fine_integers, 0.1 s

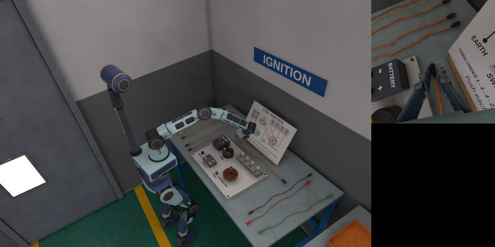R 649 -140 70, 18 59 -79, 96 -27 1, 14. Base. Camera -427 -1193 1518, 39 66 -65, 79 -60 -14
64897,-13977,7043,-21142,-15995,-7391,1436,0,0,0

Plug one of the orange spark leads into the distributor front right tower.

61979,-17043,10512,-23711,-15330,-5793,36,-16,0,-1
